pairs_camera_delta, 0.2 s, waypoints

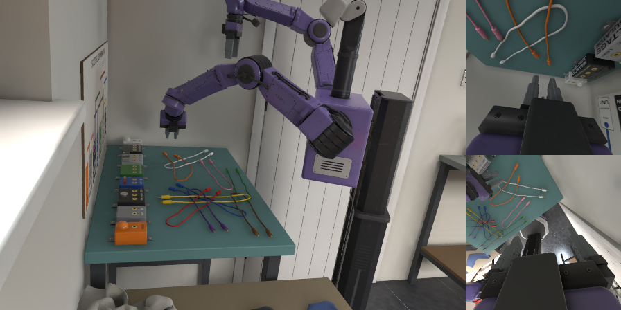R -6 -402 1545, -11 95 31, 22 -28 94, 94. L -239 -81 1504, -20 52 83, -98 -3 -21, 21. Base. Camera 1349, 11 -95 -31

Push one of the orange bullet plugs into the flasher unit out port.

L: position x=-14 y=+32 z=+40 rotation rx=+6.0 ry=-13.3 rz=-2.3
